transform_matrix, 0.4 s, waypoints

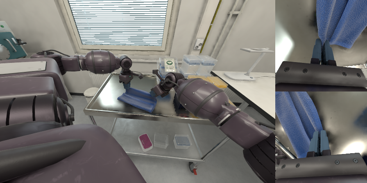R 601 357 914, -7 61 -79, 100 7 -3, 3. L 524 532 906, -2 -2 -100, -91 -41 3, 6. Camera 238 67 1267, 51 62 -60, 77 -64 0
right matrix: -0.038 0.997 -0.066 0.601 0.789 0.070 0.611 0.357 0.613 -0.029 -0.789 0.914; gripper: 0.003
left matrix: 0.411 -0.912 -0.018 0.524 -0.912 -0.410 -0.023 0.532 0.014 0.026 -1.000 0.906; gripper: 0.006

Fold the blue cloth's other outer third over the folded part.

right matrix: -0.205 0.974 -0.099 0.571 0.824 0.226 0.519 0.345 0.528 0.025 -0.849 0.920; gripper: 0.002
left matrix: 0.411 -0.912 -0.015 0.498 -0.912 -0.411 -0.021 0.520 0.013 0.022 -1.000 0.913; gripper: 0.000
